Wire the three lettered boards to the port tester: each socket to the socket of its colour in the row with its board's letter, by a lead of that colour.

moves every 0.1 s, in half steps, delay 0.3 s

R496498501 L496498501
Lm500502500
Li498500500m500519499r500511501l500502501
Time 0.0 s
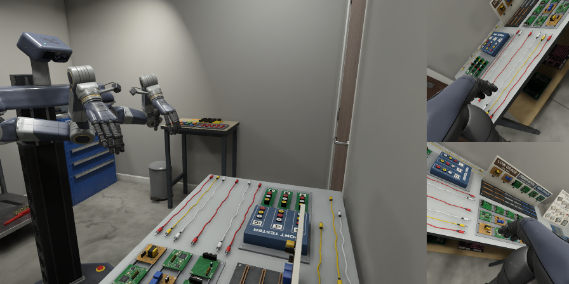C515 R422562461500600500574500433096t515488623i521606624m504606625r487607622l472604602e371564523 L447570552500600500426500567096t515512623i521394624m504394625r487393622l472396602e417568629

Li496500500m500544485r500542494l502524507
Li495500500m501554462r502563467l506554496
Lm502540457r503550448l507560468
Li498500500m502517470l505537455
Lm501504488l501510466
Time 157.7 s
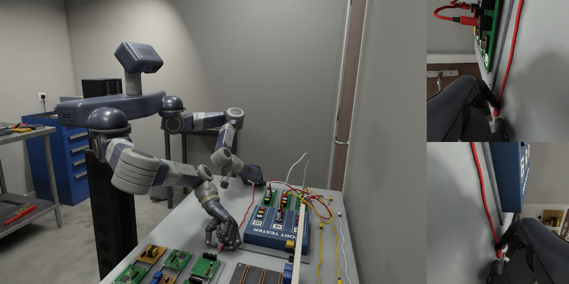C515 R507631425477572435594500466010t517530606i518565608m506543574r490541566l478540559e457562405 L548631541524572565406501533009t517470606i518435608m507457574r490460567l479461559e527564588

R496504501 L499504503i500505500
Rt500504500i500495500 L499504503t501496500i501505500
Ri501495500 Li501505500
Ri501495500 Li501505500
Rt501501500i501495500 Lt500498500
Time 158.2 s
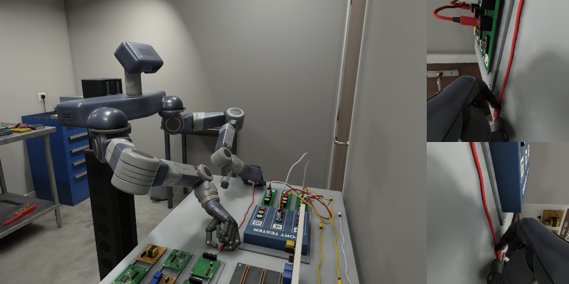C515 R507631425477572435594499466006t517532607i518563608m506543574r490541566l478540559e457562405 L548631541524572565406501533005t517468606i518438608m507457574r490460567l479461559e527564588

Rt500502500i500495500 L496506501t500500501i499500500
Rt500499500i500499500 Lt501491495i501509495m500500499r500500498l500500499
Rt501509495i502491495m500500499r500500499l501500499 Lt503482488i504518488m500500497r500500497l500500498
Rt503519487i504482487m500500497r500500497l501500497 Lt505475482i506524482r500500497l500500497
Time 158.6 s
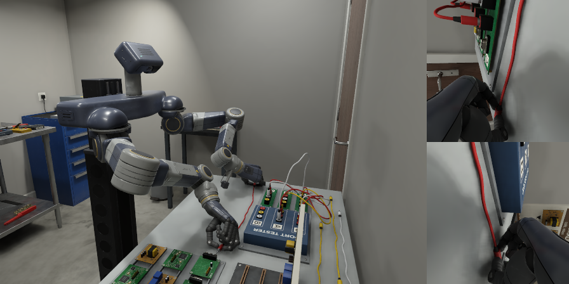C515 R507631425477572435594499466002t517534606i518559608m506543574r490541566l478540559e457562405 L548631541524572565406501533001t517466606i519442608m507457574r490460567l479461559e527564588

Rt505526481i506476481m500500497 Lm500500497r500500497
Rt504525482m500500497r500500497l501500497 Lt505474481i506525481m500500497r500500497l501499497
R498504501t504526481i505475481m500500497r500500497 Li506525481m500500497r500500497
Ri506475481m500500497l500500498 Lm500500497r500500497l501499498
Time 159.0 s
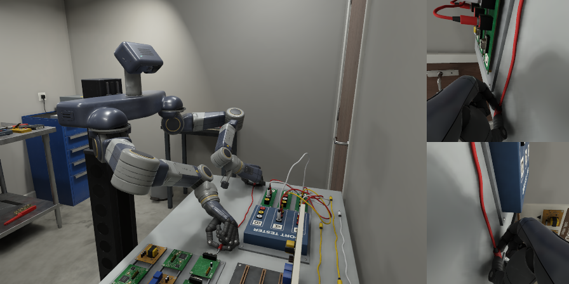C515 R507631425477572435594499466000t517535606i519558607m506543572r490541564l479540558e457562405 L548631542524572565406501533000t517464606i518442607m507457571r490460564l479461557e527565588

Rr500500498l501499499 Lm500500497r500500497l500500498
hold
Rm500500499 Lm500500497r500499497l500499498
hold
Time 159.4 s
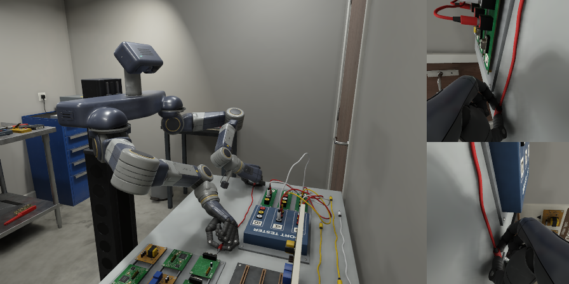C515 R507631425477572435594499466000t517536606i519558607m506543568r490540560l479540555e457562405 L548631542524572565406501533000t517464606i518442607m507457567r490460560l479460554e527565588

hold
Lm500499499r499499499l500499499
hold
hold
Lm500499499r500498499
hold
hold
Ll502504503
hold
Ll501503503
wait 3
